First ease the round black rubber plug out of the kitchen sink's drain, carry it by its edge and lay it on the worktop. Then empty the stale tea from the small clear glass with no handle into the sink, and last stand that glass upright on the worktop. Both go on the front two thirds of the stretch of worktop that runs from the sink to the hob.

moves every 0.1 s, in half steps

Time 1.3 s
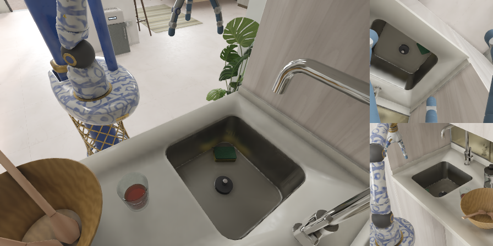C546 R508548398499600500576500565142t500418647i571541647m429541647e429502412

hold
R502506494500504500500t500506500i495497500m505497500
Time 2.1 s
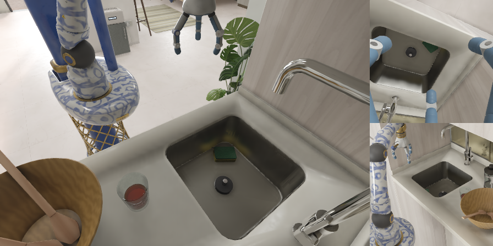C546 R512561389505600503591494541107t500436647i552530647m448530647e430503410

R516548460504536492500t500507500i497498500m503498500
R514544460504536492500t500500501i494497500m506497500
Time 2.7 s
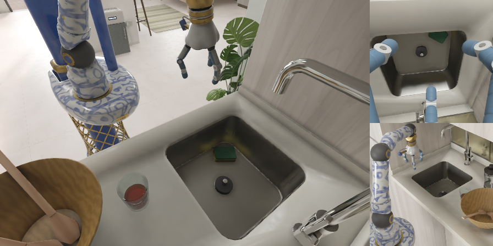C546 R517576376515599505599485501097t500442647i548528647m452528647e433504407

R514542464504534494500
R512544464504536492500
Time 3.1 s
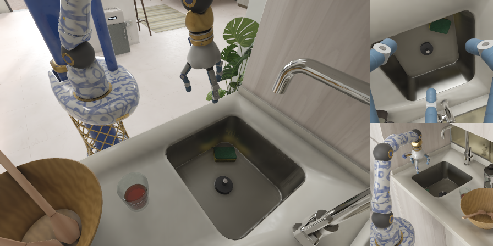C546 R520585368520598503595481475100t500442647i550529647m450529647e436506404

R514544464504536492500
R514542464504534492500
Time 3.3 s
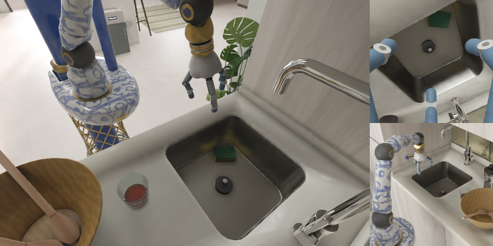C546 R521590364524597502590479462100t500442647i550529647m450529647e438507403

R514544464504534494500
R516544464504536492500
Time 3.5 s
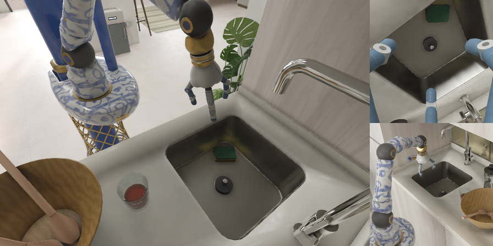C546 R523595360526597500584478450100t500442647i550529647m450529647e440508401

R516546464504536492500
R514544464504534492500
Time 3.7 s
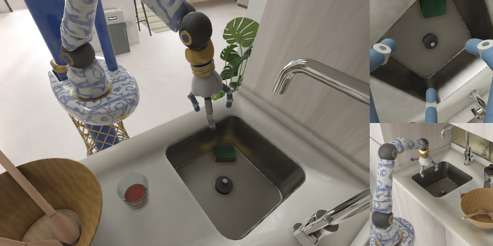C546 R525600356528596498576476439100t500442647i550529647m450529647e443510400

R516546462504534494500
R516550462504536494500
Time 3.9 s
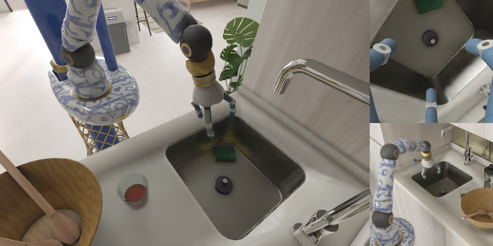C546 R526605352530595496567476429100t500442647i550529647m450529647e446512398

R518554462504536492500
R520558464504534492500
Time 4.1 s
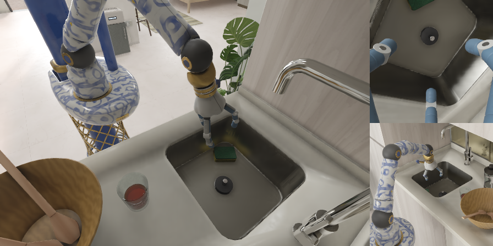C546 R528611348532595493556476421100t500442647i550529647m450529647e449515396

R524564464504534492500
R528574464504536492500
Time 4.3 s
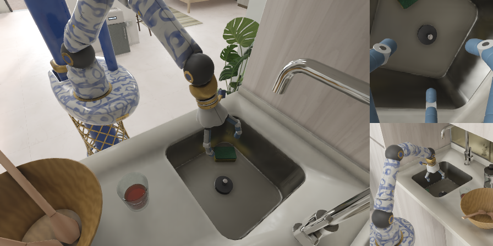C546 R531619344533594491545476414100t500442647i550529647m450529647e453518394

R532582464504536492500
R534588468504534492500
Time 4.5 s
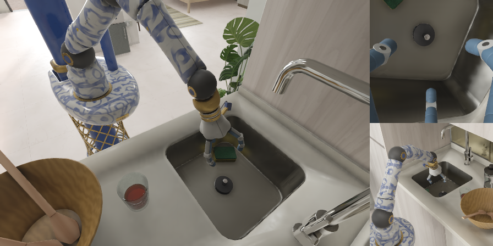C546 R535628340534593488532476408100t500442647i550529647m450529647e458524392

R536594472504532492500
R536596476504530494500
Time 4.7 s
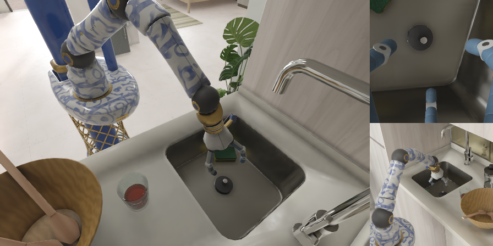C546 R538638337534593485520477405100t500442647i550529647m450529647e464531389

R538598478504530494500
R538592480502528494500
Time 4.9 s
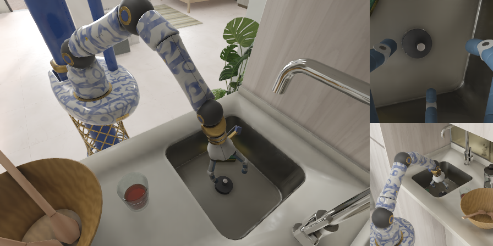C546 R542648334534592483509479403100t500442647i550529647m450529647e469540388

R536586482502524494500e542580500
R528570488502520494500
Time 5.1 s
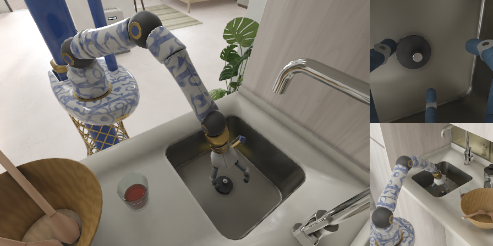C546 R546657332534592481501480402100t500442647i550529647m450529647e474549387

R520550490500514494500
R512528496500508496500
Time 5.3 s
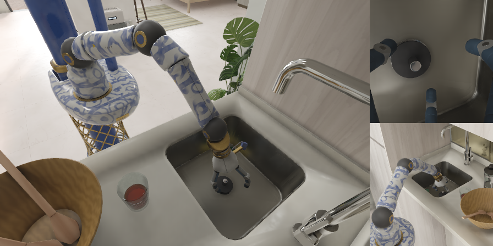C546 R547662331535591480496480402100t500442647i550529647m450529647e476554387

hold
R500502500
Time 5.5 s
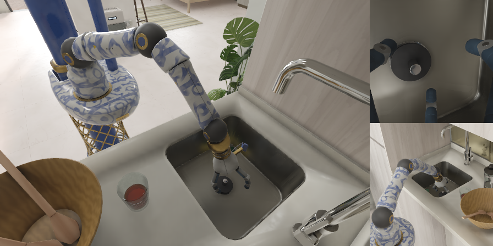C546 R548662331535591479495480402100t500442647i550529647m450529647e477556387

hold
hold
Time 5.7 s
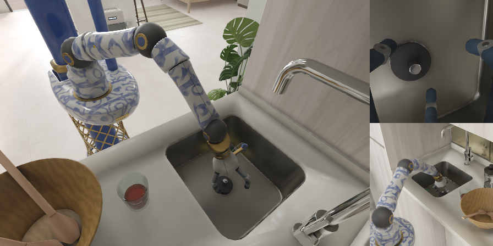C546 R548662331535591479495480402100t500442647i550529647m450529647e477556387

R502508502
R502522502
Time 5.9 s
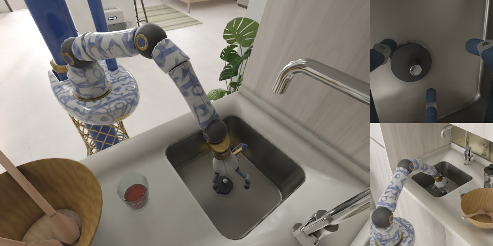C546 R548664331535591479495480402100t500442647i550529647m450529647e477556387

R502532502
R500536500
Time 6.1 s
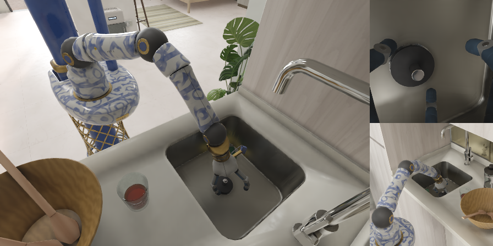C546 R548668331535591479495480402100t500442647i550529647m450529647e478559386

R500530500
R500522500
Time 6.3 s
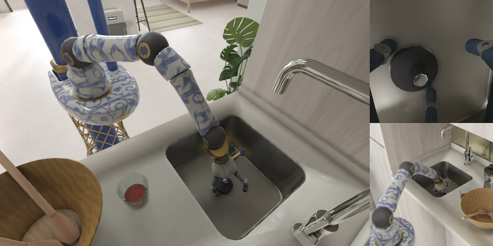C546 R548671332535591479495480402100t500442647i550529647m450529647e478561386

R500512500
hold
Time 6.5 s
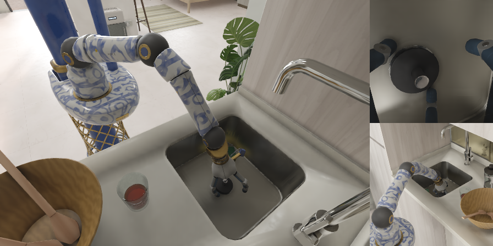C546 R548671332535591479495480402100t500442647i550529647m451529647e478562386

hold
R500502500t500505500i497499500m503498500
R500498502t500511500i493496500m508495500
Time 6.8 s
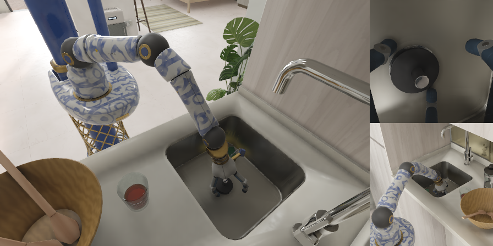C546 R548671332535591479495479402099t500443647i550529647m451529646e478562386

Rt500513500i490494500m510493500
Rt500508500i490494500m510494500
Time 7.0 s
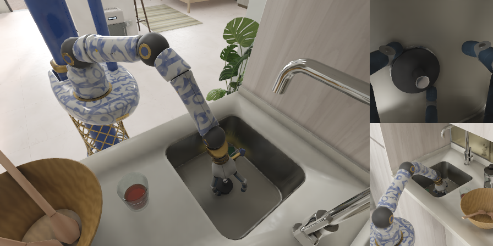C546 R548671332535591479495480402084t500452647i544525647m457525647e478562386

R500500500t500503500i490494500
Rt500498500i490494500m499500500
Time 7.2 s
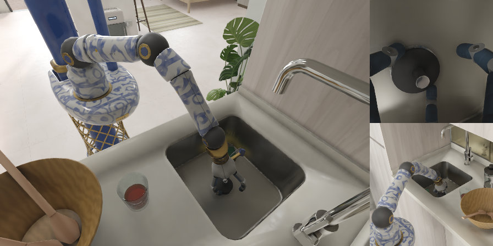C546 R548671332535591479495480402077t500453647i538522647m459524647e478562386

Rt500503499i498499499m503498499
Rt500508499i495497499m509494499
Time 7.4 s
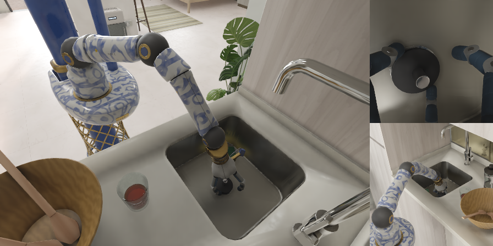C546 R548671332535591479495480402074t500452647i534519647m458525647e478562386

Rt500512498i491495497m515491497
Rm515490497
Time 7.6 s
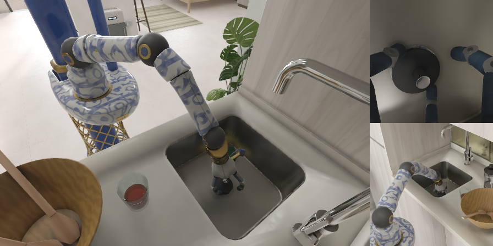C546 R548671332535591479495480402069t500455646i531518646m460524646e478562386

Rt500514498i491495498m517488497
Rt500514498i494497499
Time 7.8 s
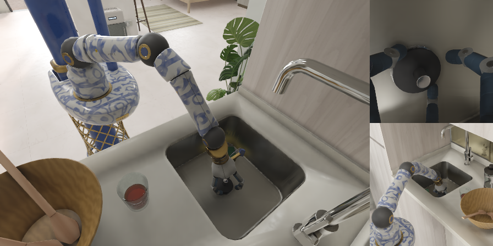C546 R548671332535591479495480402063t500456646i525514644m463524646e478562386

Rt500514498m514487497
hold
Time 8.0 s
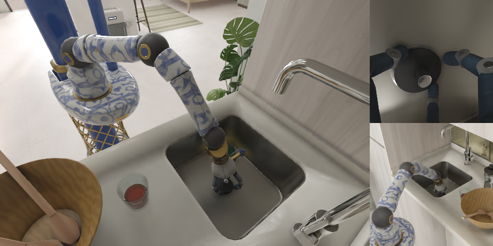C546 R548671332535591479495480402058t500458646i522513644m465524646e478562386

hold
Rm511486497
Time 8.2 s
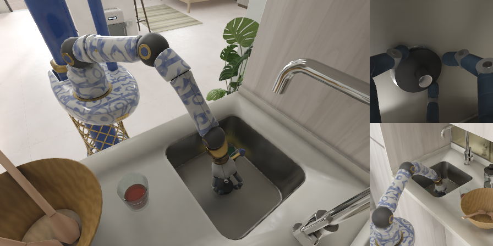C546 R548671332535591479495480402056t500459646i521513643m466524646e478562386

hold
R500500500
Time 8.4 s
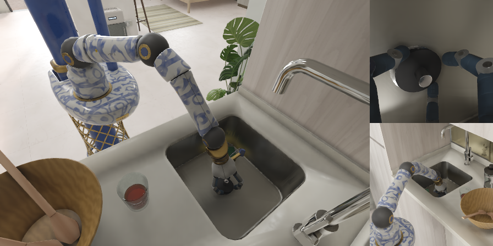C546 R548671332535591479495480402055t500459646i521513643m466522646e478562386

R500498500
R500492500
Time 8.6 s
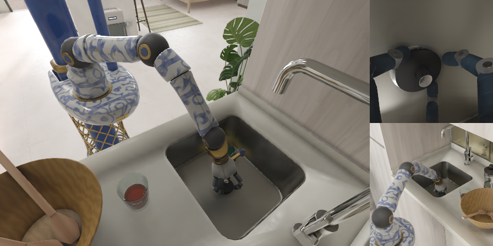C546 R548671332535591479495480402054t500460646i521513643m466522646e478562386

R500484500
R498466500
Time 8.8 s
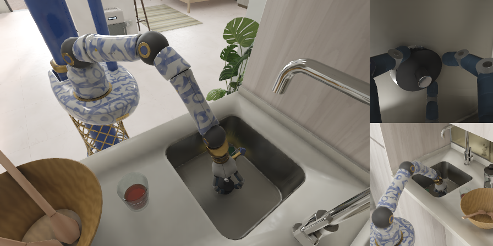C546 R548669332535591479495480402054t500460646i521513643m467521646e478561386

R496448500
R488424500500502500500
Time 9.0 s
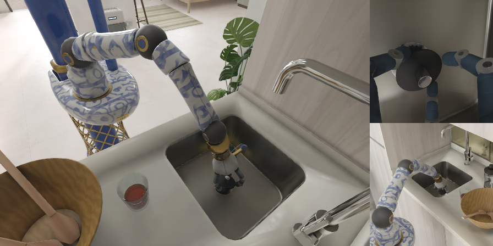C546 R548663332535591479495480402053t500460646i521513643m467521646e477557387

R478406500500504500500
R468398500500506502500m508488497
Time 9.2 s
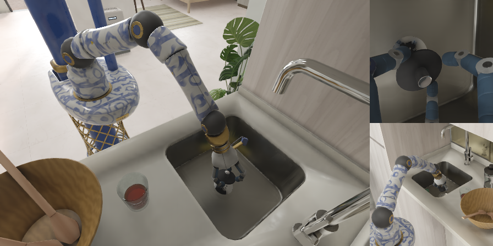C546 R545652332535591478493479402053t500461646i521513643m468521646e475549389

R464396498500506502500
R464396500500506502500
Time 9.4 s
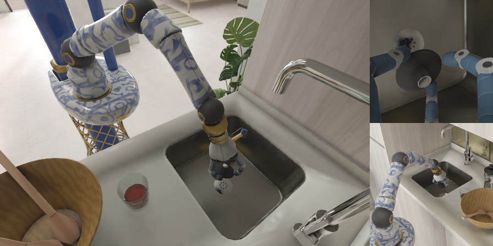C546 R541641331535591477491479403053t500461646i521513643m467520646e471540392

R462398498500508502500
R456398498502508500500
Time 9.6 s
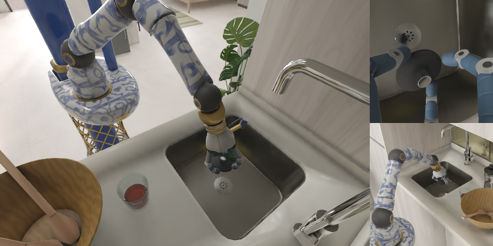C546 R537630332534591476488479403052t500461646i521513643m467519646e467532395

R448404498502508500500
R434416495500512502500
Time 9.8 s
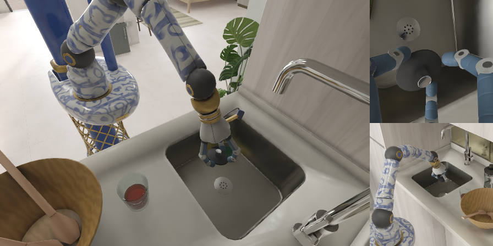C546 R531620331534591476485480403052t500461646i521513643m467519646e462525397

R420432495500514502500t500514497i495497499m513487496
R404454495500516502500
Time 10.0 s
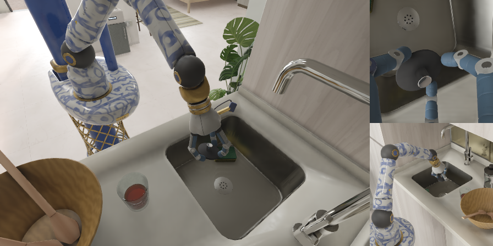C546 R522613331532591474480480404050t500462646i519511643m468520646e456518400

R394472493500518502500
R392488493502518502500
